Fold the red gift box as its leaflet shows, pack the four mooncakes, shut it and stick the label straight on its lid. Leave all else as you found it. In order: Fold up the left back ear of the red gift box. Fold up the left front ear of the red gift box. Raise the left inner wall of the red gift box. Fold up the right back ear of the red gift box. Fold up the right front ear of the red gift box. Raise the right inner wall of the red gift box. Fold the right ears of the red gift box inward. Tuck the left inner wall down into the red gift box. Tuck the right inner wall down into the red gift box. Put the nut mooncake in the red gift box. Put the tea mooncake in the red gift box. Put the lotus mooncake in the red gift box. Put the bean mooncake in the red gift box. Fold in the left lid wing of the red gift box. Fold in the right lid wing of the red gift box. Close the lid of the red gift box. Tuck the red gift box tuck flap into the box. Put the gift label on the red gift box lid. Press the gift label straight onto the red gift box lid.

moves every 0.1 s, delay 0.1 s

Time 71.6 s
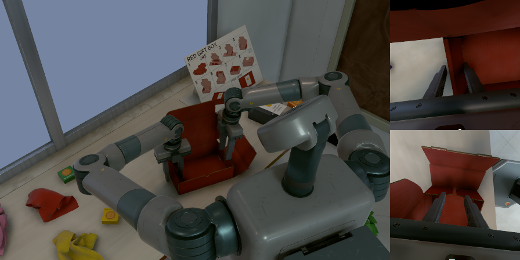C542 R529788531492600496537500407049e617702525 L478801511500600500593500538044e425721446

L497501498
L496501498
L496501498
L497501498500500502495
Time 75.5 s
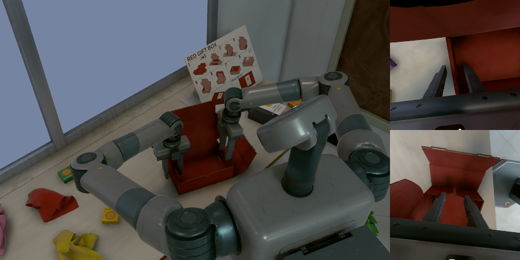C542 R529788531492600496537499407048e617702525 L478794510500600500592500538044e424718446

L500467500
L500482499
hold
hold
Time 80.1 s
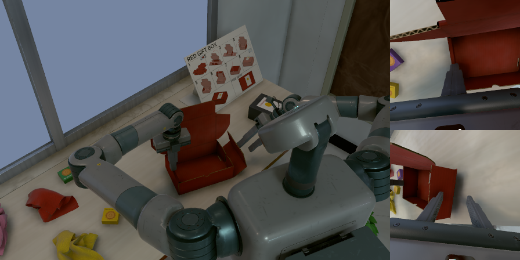C542 R547788539435576493571564529062e664715508 L478787511499600500592500538000e423713446

R472504489
R476498490500500502500
R476493490500496492500
R476491490500494486496
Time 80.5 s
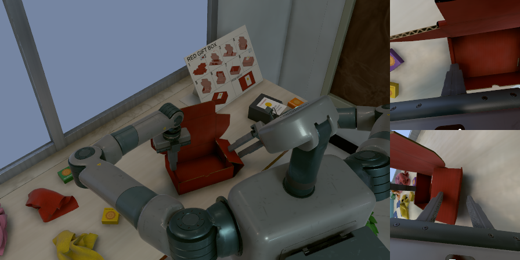C542 R538790535424565497562574524062e664721506 L478787511499600500592501538000e423713446

R477492491500493482500
R478493491500494480493
R480496492500494481500
R483498494500495482500
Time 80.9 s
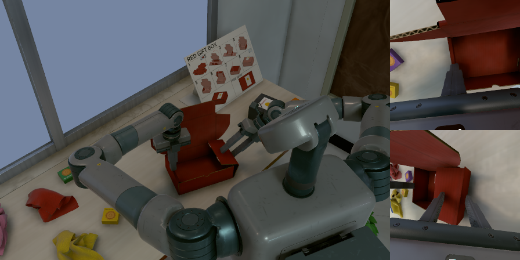C542 R530788532437577492572562529055e652715514 L478787511500600500592500538000e423713446

R489500496500497488500
hold
hold
hold
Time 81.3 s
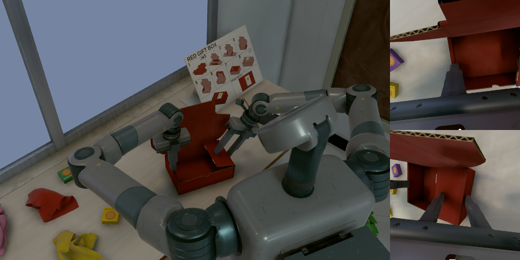C542 R526787530450586489580550533055e640711519 L478787511500600500592500538000e423713446

hold
R498504499499498489500e473488510
R498508499498496478500
R497512499501496471500
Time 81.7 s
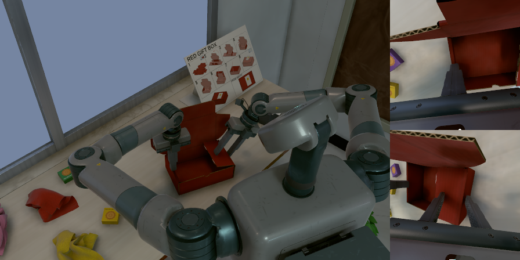C542 R526788530452587489581548533055e639710520 L478787511499600500592500538000e423713446

R499516500506498470495
R502520501510500471500
R505523502511500473495
R506523502508500480500
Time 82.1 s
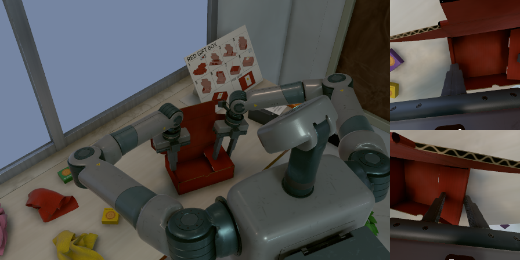C542 R525792530483598492591519537050e618704525 L478787510500600500592500538000e423713446

R507522502504500489492
R507518503
R508513503501500499490
R508508503
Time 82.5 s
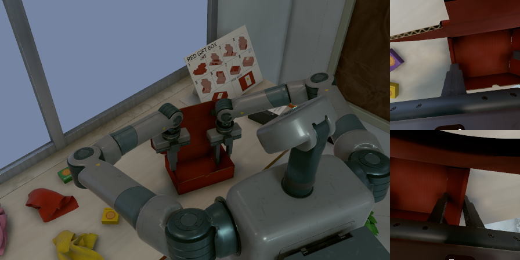C542 R527799531500600499593500538038e607704525 L478787510500600500592500538000e423713446

R508504502500500499490
R508504502
R507504502500501498490
R507504502500501498490
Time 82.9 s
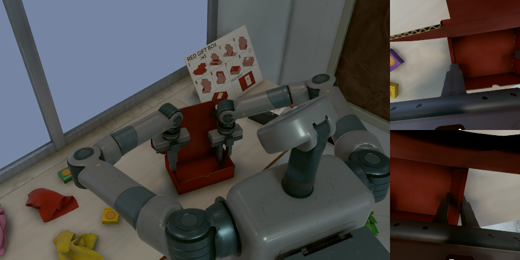C542 R528800531499600499592502538024e609705525 L478787510500600501592500538000e423713446

R506504502501500497490
R506507502501500497490
R506510501501500497490
R505513501501501497491
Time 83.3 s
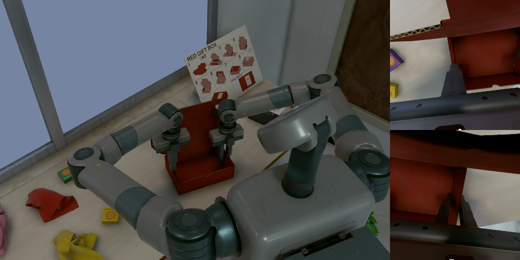C542 R528800531498600499592502538019e610705525 L478787510500600500592500538000e423713446

R505516501501501497491
R505519501501501497491
R505522501
R505525501
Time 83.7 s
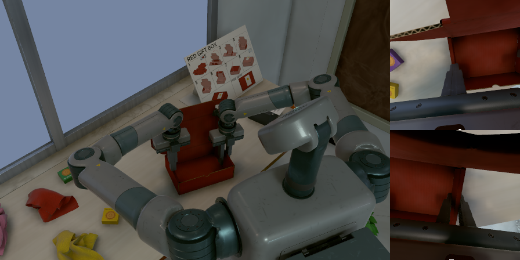C542 R529800531498600499593502538016e609705525 L478787510500600501592500538000e423713446

R504526500
R503521500499500499493
R502512499500500499500
hold
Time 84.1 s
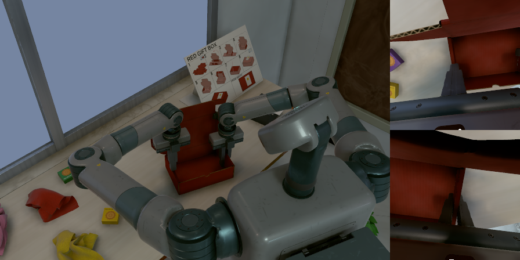C542 R529804532500600499593501538011e608707525 L478787511500600500592500538000e423713446

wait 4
R502511499
R502505499
R502500499
R502498499
